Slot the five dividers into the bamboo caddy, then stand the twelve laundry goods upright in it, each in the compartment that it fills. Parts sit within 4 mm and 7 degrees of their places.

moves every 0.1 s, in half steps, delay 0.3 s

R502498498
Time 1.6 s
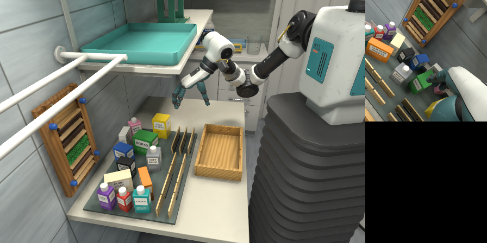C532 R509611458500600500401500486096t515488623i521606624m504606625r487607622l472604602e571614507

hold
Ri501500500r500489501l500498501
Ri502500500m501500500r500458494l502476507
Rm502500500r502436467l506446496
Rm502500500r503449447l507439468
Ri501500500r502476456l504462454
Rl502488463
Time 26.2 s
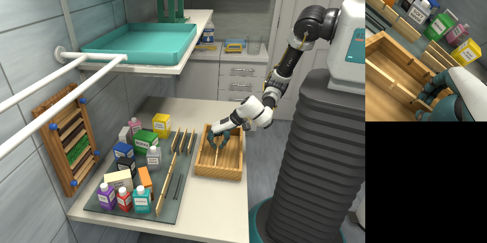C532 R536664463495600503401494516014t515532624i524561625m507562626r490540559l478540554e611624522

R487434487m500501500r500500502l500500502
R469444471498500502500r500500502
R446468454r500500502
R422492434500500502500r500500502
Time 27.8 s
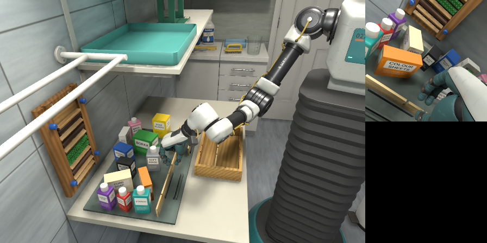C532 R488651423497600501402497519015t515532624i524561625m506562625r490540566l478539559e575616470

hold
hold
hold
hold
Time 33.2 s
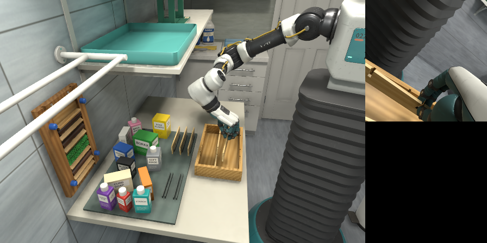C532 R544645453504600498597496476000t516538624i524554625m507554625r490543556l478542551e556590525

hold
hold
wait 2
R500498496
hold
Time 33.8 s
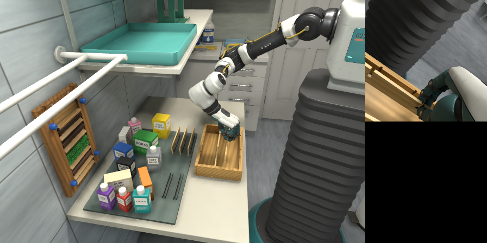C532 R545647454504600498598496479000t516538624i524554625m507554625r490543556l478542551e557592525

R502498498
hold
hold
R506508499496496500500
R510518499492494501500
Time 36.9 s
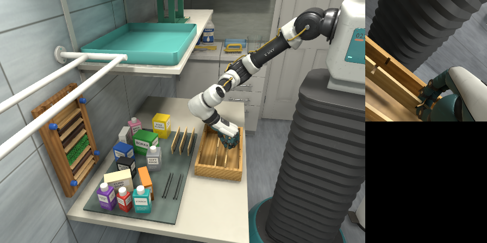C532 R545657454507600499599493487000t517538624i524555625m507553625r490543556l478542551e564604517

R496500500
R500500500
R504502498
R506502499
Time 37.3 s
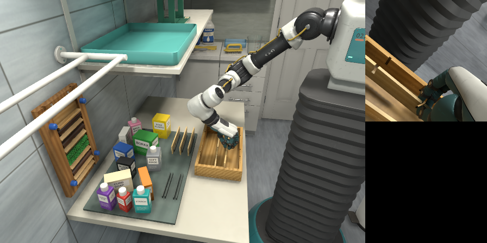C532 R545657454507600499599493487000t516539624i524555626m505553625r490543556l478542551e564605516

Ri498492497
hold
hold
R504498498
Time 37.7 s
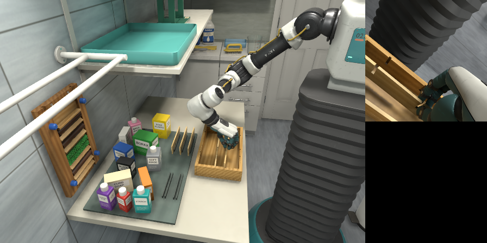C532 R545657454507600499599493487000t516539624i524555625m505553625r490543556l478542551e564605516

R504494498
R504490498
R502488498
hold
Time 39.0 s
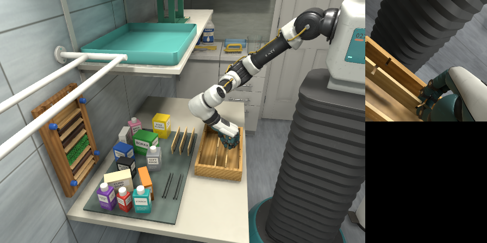C532 R545657454506600500599494489000t516538624i524554625m505553625r490543556l478542551e564605516

hold
R502498498
R506498499
hold
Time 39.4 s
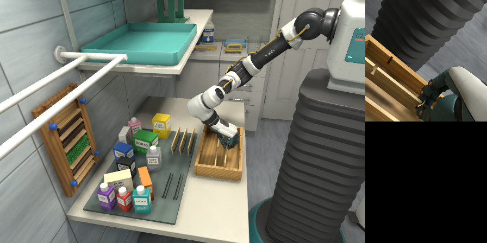C532 R544658454506600500599494489000t516539624i524555625m507553625r490543556l478542551e564605516

R504498498
hold
hold
hold
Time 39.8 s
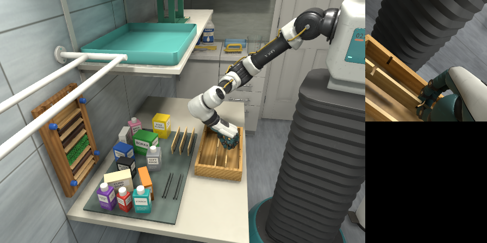C532 R545658454506600500599494489000t516539624i524555625m507553625r490543556l478542551e564606516

R502496498502500500500
R500496500
R500496500502502500500
R498498500
R500498500500502500500
hold
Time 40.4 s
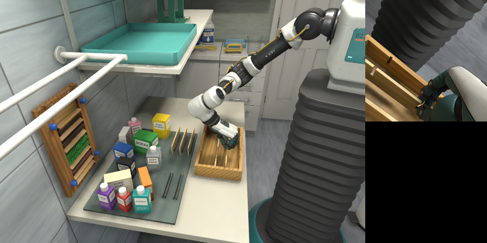C532 R545658454506600501599494489000t516539624i524555625m507553625r490543556l478542551e564606515

R504498498500498500500
hold
hold
hold
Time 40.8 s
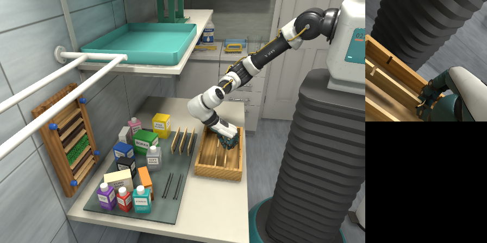C532 R544658454506600501599494487000t516539624i524555625m507553625r490543556l478542551e564606515

R502496498
R504496498502500500500
R504496498502498500500t499513495i498491496m499495498
R504496498
R504496498502498500500
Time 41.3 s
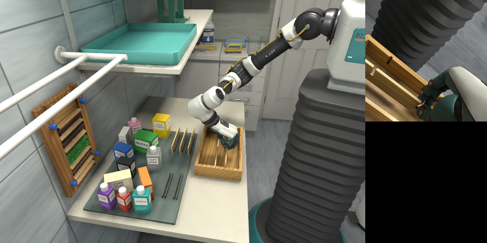C532 R545658454507600501599494488000t516539624i524555625m507553625r490543556l478542551e564606515

R506498499502498500500
R504498498
R500498500500500500500
R500498500500502500500
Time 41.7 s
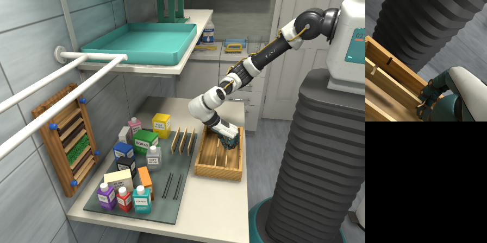C532 R545658454506600502599494489000t516538624i524554625m506553625r490543556l478542551e565607514

hold
hold
hold
R500496496t501521491i497488495m499492496r500500501
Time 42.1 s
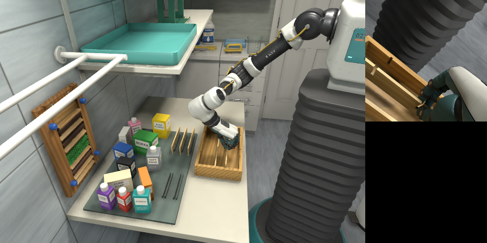C532 R545658454506600503599494489000t516538624i524554625m506553625r490543556l478542551e565607514

R501496494498500500500t502528486i496485493m499489494
R501498494t502529486i496484493m499488494
R500500498r500500499
R500502498
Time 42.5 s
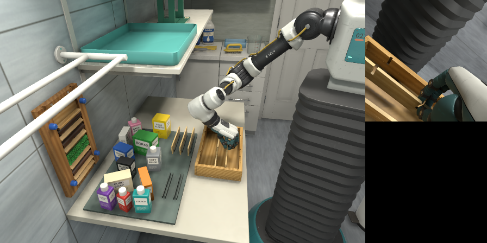C532 R545658454506600503599494489000t516539624i524554625m506553625r490543556l478542551e565607514

R502504498
R502508500
R502512500
R502516500
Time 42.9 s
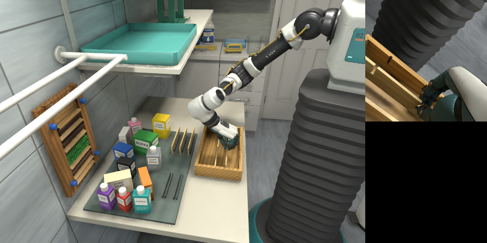C532 R545659454507600502599494489000t516540623i523554625m507553625r490543556l478542551e565607514

R502518498
R502514498
R502510498
hold
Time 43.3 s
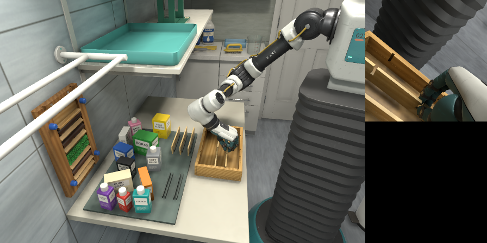C532 R545662454507600502599494489000t516540623i523554625m507553625r490543556l478542551e566608513

R502500500
hold
hold
Rt500514495i499491497m499494497
Rt500499500i500499500m500499500
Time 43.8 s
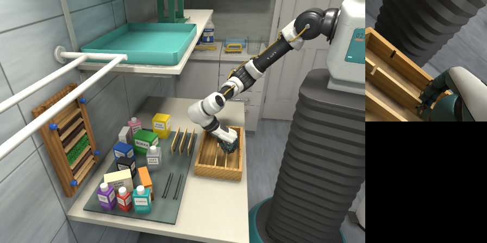C532 R545663454507600501599494489000t516539623i523554625m507553625r490543556l478542551e567610512

Rt500498500i500502500m500502500
Rt500496500i500504500m500504500
Rt500495500i500506500m500508500r500499502l500499501
Rt499495500r500497503l501497503
R502498498t499498501i500503500m499504500r500499505l500499504
Rr500499503l501499503
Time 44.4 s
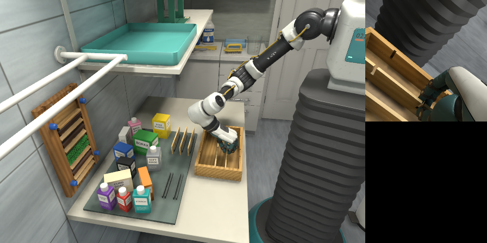C532 R545664454507600502599494489004t516536624i523556626m507555625r490543556l478542551e567610512

R502484498r500501505l501500506
R502464498r500499505
R498442502t500499500i500501500m500501500r500499505
R491432507500502502500
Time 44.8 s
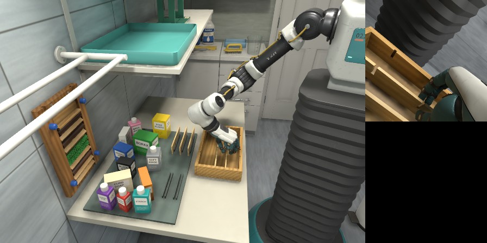C532 R545664454507600502599494489014t515532625i523561626m507561625r490541560l478540554e567610512

R476442520498506502500
R458468534498510504500
R435490550497510506500
R413500562497508508500
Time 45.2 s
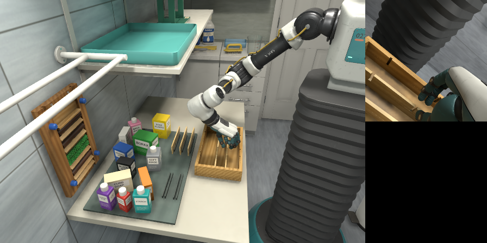C532 R544655454506600502599494488015t515532625i523562626m506562625r490540566l479539559e563604516

R397500568499506510500
R391496565501504514500
R402492556503502512500
R423492546503500508500
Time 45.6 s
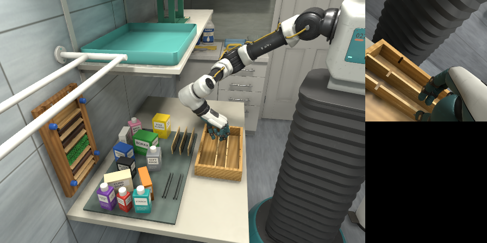C532 R532652463503600500598497483015t515532625i523562626m506562625r490540566l479539559e556592523

R450502533504500504500
R474520519
R491524509
R500514502
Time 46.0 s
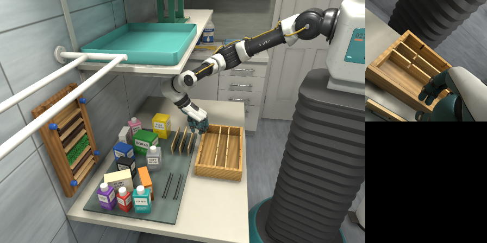C532 R513651475496600500598504481015t515532625i523562626m506562625r490540566l479539559e552587522

hold
hold
R502508498
R500520498
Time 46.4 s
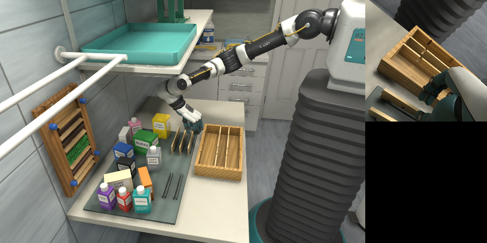C532 R509655477495600501598505481015t515532625i523562626m506562625r490540566l479539559e553591518

R500532496
R502532498t500507500i500494500m500495500
R504524498
R502512500t500507500i500494500m500494500
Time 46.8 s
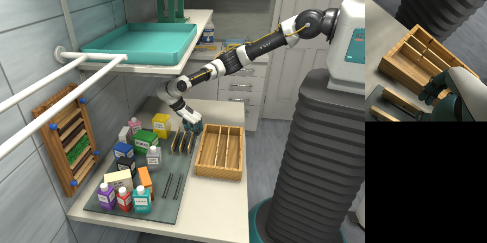C532 R509657477495600501598505481015t515532625i523562626m506562625r490540566l479539559e553592517

R502502498t500506500i500494500m500494500
Ri500494500m500494500
Rt500505498i500497499m500499499
R502498500t501512496i499496498m500497498r500500498l500500499
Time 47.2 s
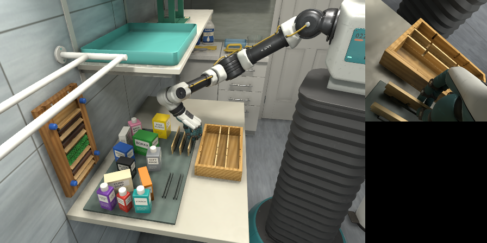C532 R509663477495600501598505481004t515538625i523557626m506557626r490540566l479539559e555596513

Rt502517493i498495496m499495496r500500497l500500497
R502490500t502517493i498493496m499493496
R504478500t502516494r500500497
R504458498t502515495i499491497r500500497l501501498
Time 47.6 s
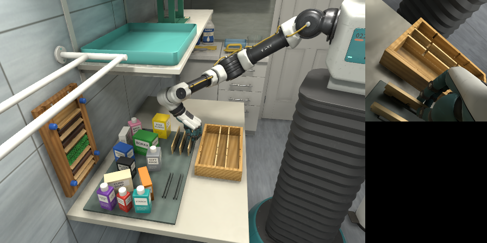C532 R509663477495600501598505481001t515539625i524555626m507555626r490540566l479539559e555596513

R507436495500502500500l501501498
R512428481500506500500r500500497l501501498
R524432462500512500500i498492497l500500498
R538448438500522498500r500501497l500500498
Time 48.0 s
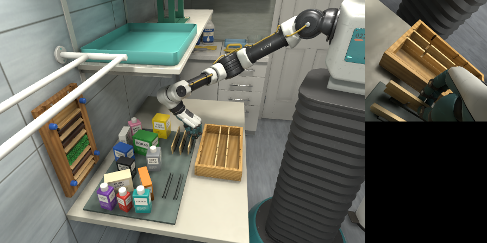C532 R509660477495600501598505481000t515540624i524555625m506556625r490540562l479540556e554594515

R553460415500534498500
R561470398498544500500l500501498
R563474390498548500500r499501498
R563476392498548500500
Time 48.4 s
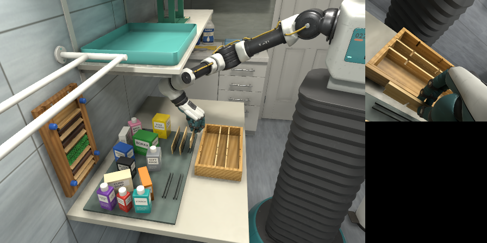C532 R512648471495600502596506474000t515540625i524555625m506556625r490540559l479540553e552587521

R559480397498546500500
R549484414500540500500r500502499
R535488437500530500500
R522490464500518500500
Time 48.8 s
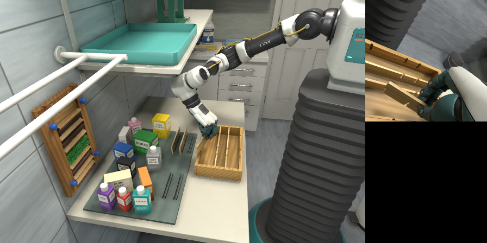C532 R524643451496600503584505447000t515540625i524555625m506556625r490541556l478541551e553589521

R510494483
R505496494498502500500
hold
hold
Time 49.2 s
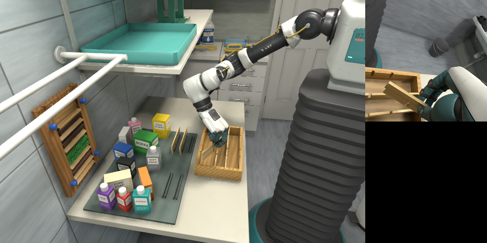C532 R531641438496600504571506430000t515540625i524555625m506556625r490543556l478541551e556596517

hold
B503503494
B507508484
B513515472
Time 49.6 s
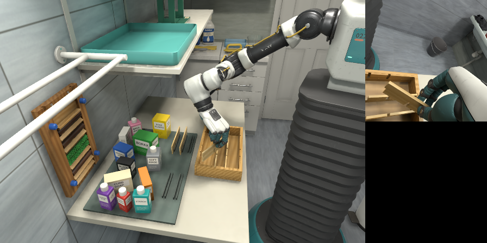C532 R531640437497600503570505429000t515540625i524555625m506556625r490543556l478541551e556596517

B519520462
B524526451
B529530442
B533534433
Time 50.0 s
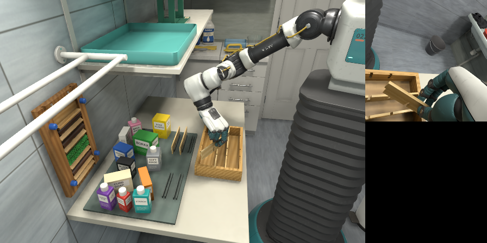C532 R531640440497600503568504426000t515540625i524555625m506556625r490543556l478541551e559596517

B537537427
B539539422
B541541418
B541540417
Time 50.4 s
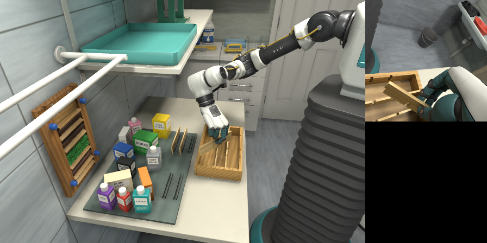C532 R532640443497600504555505417000t515540625i524555625m506556625r490543556l478541551e572596516

B542541417
B541541417
B539539422
Rt503515495i497491497 B536536427
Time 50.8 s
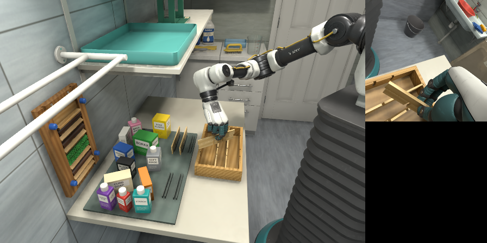C532 R534640449498600504535505406000t515540625i524555625m506556625r490543556l478541551e589596512

B533533434
B528529442
B524525452
B519520461
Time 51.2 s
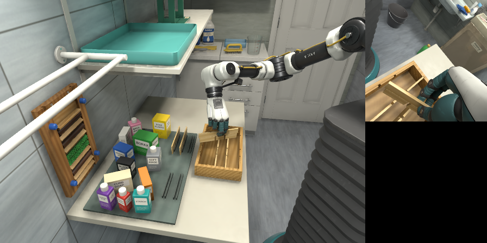C532 R537640455499600505513505401000t515540625i524555626m506556625r490543556l478541551e605596504

B513514473
B506508485
hold
hold
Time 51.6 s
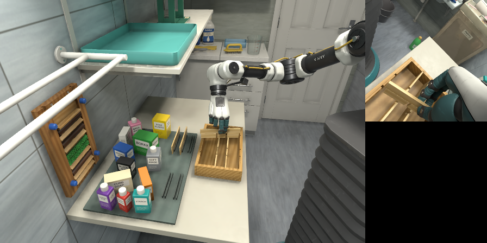C532 R539641459500600505498505400000t515540625i523555626m506555625r490543556l478541551e613596496

hold
hold
hold
R498500489501502499500
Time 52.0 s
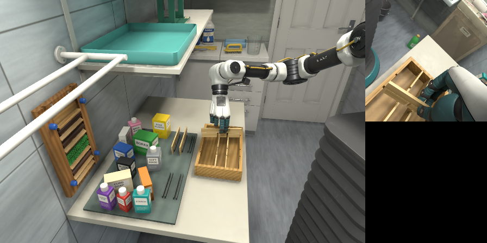C532 R540641459500600505495505400000t515540625i523555626m506555625r490543556l478541551e615596495

R498504483501504499500
R500510482500516500500
R504518483500526500500
R505530490501526501500
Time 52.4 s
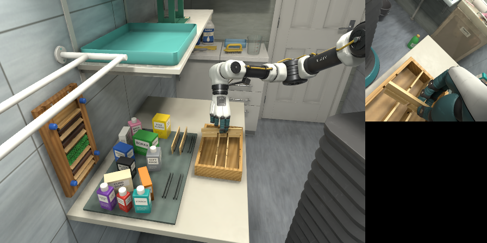C532 R540641459500600505495505400000t515540625i523555626m506555625r490543556l478541551e615597494

R503538492501516501500
R502528496
hold
R499498499500500500500
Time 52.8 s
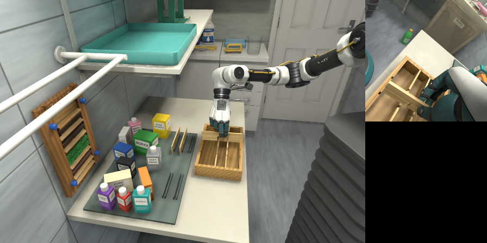C532 R540644456501600505482505402000t515540625i523555626m506555625r490543556l478541551e618599494

hold
hold
R501506501495500497500
R501514504489502497500
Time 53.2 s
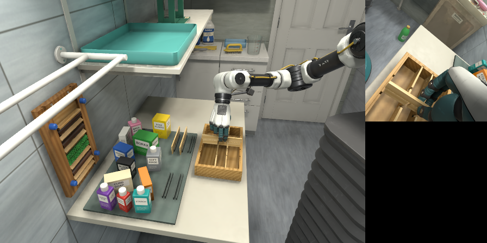C532 R540648456501600505479505402000t515540625i523555626m506555625r490543556l478541551e619601492

R501518504489502497500
R501516501
R499510499
R496504498
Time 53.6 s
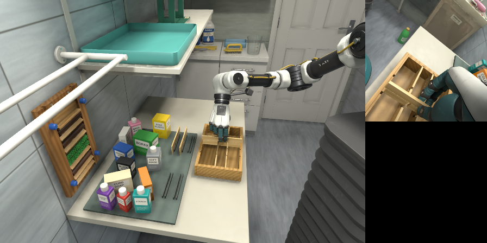C532 R540650456503600502479502402000t515540625i523555626m506555625r490543556l478541551e619601492

R497500500
R501500499501500501500
R504500496
R507500493501500504500t502515494m500494497
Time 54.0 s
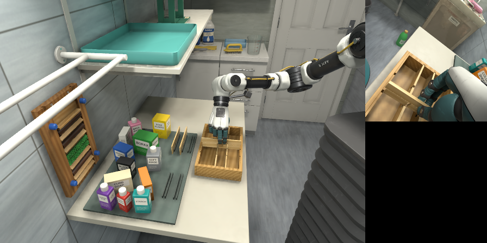C532 R540652457503600499479500402000t515540625i523555626m506555625r490543556l478541551e619602491

R506500495501500504500
R501500499
R500502500501500501500
R499504501
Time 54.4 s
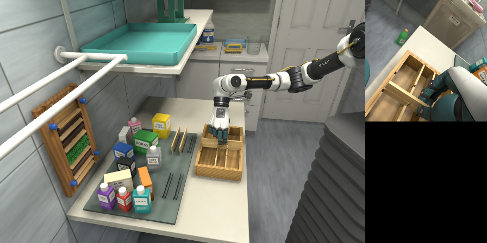C532 R540653456502600500479500402000t515540625i523555626m506555625r490543556l478541551e620602491

R500510500
R500514497
R502510496
hold
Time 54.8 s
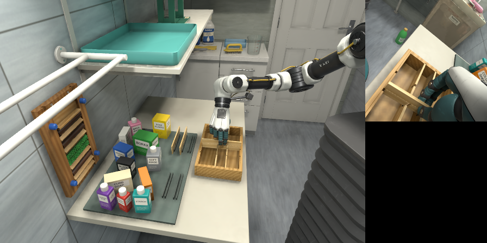C532 R540654457501600500479501402000t515540624i523555626m507556625r490543556l478541551e621602491

R500498500
hold
hold
R501500499499502501500
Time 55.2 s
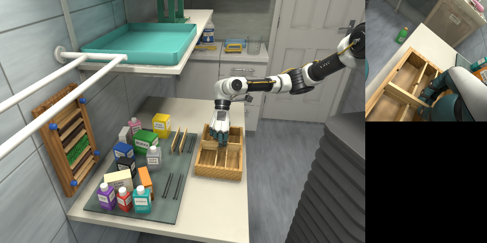C532 R540656457501600500478501402000t515540624i523555626m507556625r490543556l478541551e621604490

R501504501496504501500
R501506501
R500504500
R500502494
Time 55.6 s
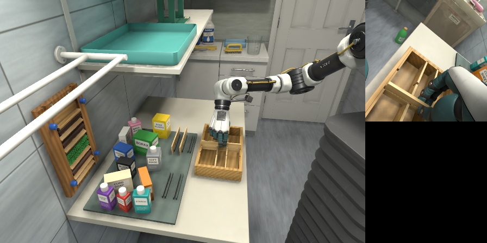C532 R540657457500600500478500403000t515540624i523555626m507556625r490543556l478541551e621604490

R499500493
R499500493
R499500493
R500500497
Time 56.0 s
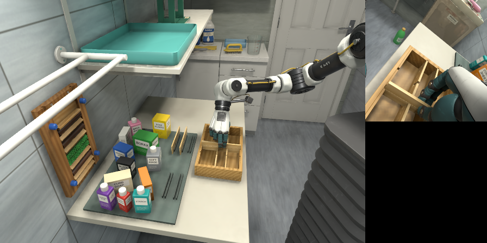C532 R540658457500600498477498403000t515540624i523555626m507556625r490543556l478541551e621604490

R501498501
hold
hold
hold
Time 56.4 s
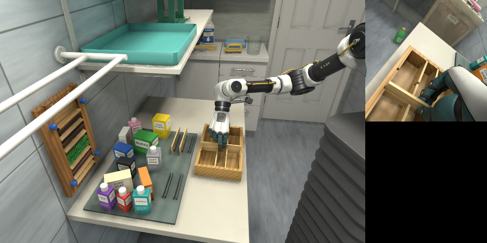C532 R540658456500600498477499403000t515540624i523555626m507556625r490543556l478541551e621604490

hold
hold
R503498500
hold
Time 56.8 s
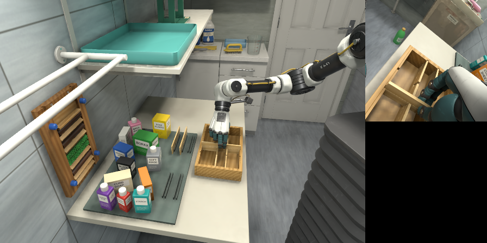C532 R540658457500600498477498403000t515540624i523555626m507556625r490543556l478541551e621604490

hold
hold
R500498500t504522491i498487494m499490495r500500501
R500498503t505529486i497483492m499486493
